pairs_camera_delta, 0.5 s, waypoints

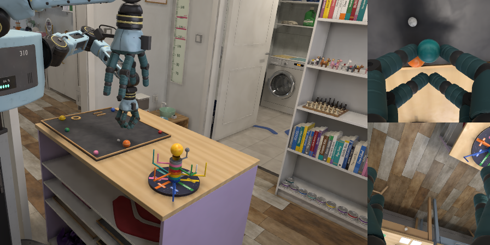R -137 -91 726, -9 93 35, 30 -31 90, 112, tips 19 -66 131, 19 66 131, -19 66 131, -19 -66 131. L -261 15 1384, -10 93 35, 73 -17 66, 20, tips 18 18 131, 19 -18 131, -19 -7 127, -19 7 127. Base. Camera 1400, 9 -93 -35

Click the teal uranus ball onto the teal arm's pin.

R: position x=+0 y=+0 z=-1 rotation rx=+0.0 ry=+0.0 rz=+0.1 | L: position x=+93 y=+36 z=-123 rotation rx=-3.9 ry=+37.6 rz=+13.8 grip=-14 thumb thumb_x=+0 thumb_y=-9 thumb_z=-3 index index_x=+0 index_y=+15 index_z=-5 middle middle_x=+0 middle_y=+1 middle_z=-1 ring ring_x=+0 ring_y=-1 ring_z=-1 | base forward=-1 left=+0 turn_left=+0.0
